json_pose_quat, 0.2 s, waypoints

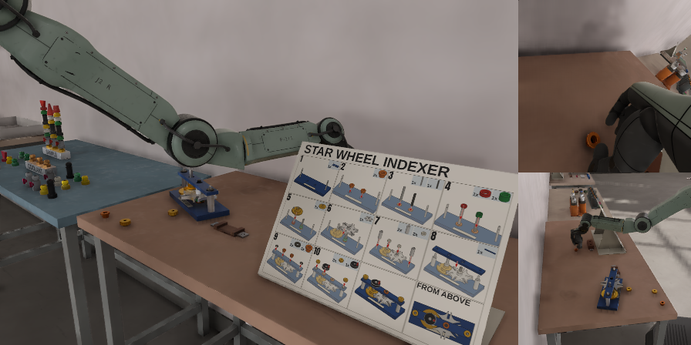R 826 -126 30, 0 0 -100, 64 -77 0, 21, tips 23 28 129, 22 84 131, 8 53 89, -13 49 79. Base. Camera 107 -821 442, 47 84 -27, 87 -49 -1
{"arm": {"position": [0.826, -0.126, 0.030], "rotation": [0.002, -0.941, -0.340, -0.001], "gripper": 0.021, "thumb": [0.023, 0.028, 0.129], "index": [0.022, 0.084, 0.131], "middle": [0.008, 0.053, 0.089], "ring": [-0.013, 0.049, 0.079]}, "base": [0.000, 0.000, 0.000]}

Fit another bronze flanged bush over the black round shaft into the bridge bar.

{"arm": {"position": [0.827, -0.120, 0.022], "rotation": [0.002, -0.940, -0.340, -0.001], "thumb": [0.022, 0.029, 0.129], "ring": [-0.013, 0.049, 0.080]}}
